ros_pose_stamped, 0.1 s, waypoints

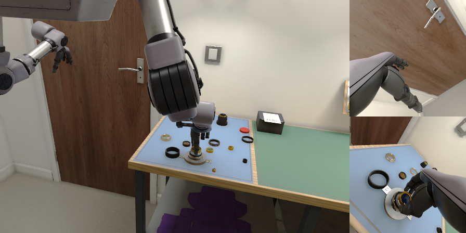R 233 -369 54, 2 -5 -100, 97 23 1, 37, tips 15 19 124, 23 70 125, 5 71 125, -12 43 56, -28 40 51. L 419 353 271, 17 30 -94, -98 -2 -18, 96, tips 15 12 123, 26 -105 124, 5 -106 125, -16 -106 122, -40 -102 103. Base. Camera -592 -474 544, 89 21 -40, 25 -97 5
right_pose: {position: {x: 0.2330, y: -0.3685, z: 0.0537}, orientation: {x: 0.619, y: 0.785, z: -0.014, w: 0.024}}
right_gripper: {position: 0.0370}
right_thumb: {thumb_x: 0.0151, thumb_y: 0.0186, thumb_z: 0.1244}
right_index: {index_x: 0.0225, index_y: 0.0701, index_z: 0.1253}
right_middle: {middle_x: 0.0050, middle_y: 0.0710, middle_z: 0.1255}
right_ring: {ring_x: -0.0118, ring_y: 0.0428, ring_z: 0.0560}
right_little: {little_x: -0.0277, little_y: 0.0398, little_z: 0.0512}
left_pose: {position: {x: 0.4190, y: 0.3534, z: 0.2707}, orientation: {x: -0.712, y: 0.680, z: 0.043, w: 0.168}}
left_gripper: {position: 0.0960}
left_thumb: {thumb_x: 0.0150, thumb_y: 0.0120, thumb_z: 0.1231}
left_index: {index_x: 0.0259, index_y: -0.1054, index_z: 0.1244}
left_middle: {middle_x: 0.0050, middle_y: -0.1062, middle_z: 0.1253}
left_ring: {ring_x: -0.0161, ring_y: -0.1063, ring_z: 0.1217}
left_little: {little_x: -0.0397, little_y: -0.1020, little_z: 0.1032}
base: {forward: 0.0000, left: 0.0000, turn_left: 0.000}

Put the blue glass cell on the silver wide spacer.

right_pose: {position: {x: 0.2335, y: -0.3682, z: 0.0608}, orientation: {x: 0.616, y: 0.788, z: -0.014, w: 0.025}}
right_gripper: {position: 0.0483}
right_thumb: {thumb_x: 0.0150, thumb_y: 0.0118, thumb_z: 0.1244}
right_index: {index_x: 0.0231, index_y: 0.0781, index_z: 0.1252}
right_middle: {middle_x: 0.0050, middle_y: 0.0784, middle_z: 0.1253}
right_ring: {ring_x: -0.0118, ring_y: 0.0418, ring_z: 0.0589}
right_little: {little_x: -0.0277, little_y: 0.0393, little_z: 0.0537}
left_pose: {position: {x: 0.4185, y: 0.3532, z: 0.2704}, orientation: {x: -0.712, y: 0.680, z: 0.043, w: 0.168}}
base: {forward: -0.0001, left: -0.0006, turn_left: 0.000}
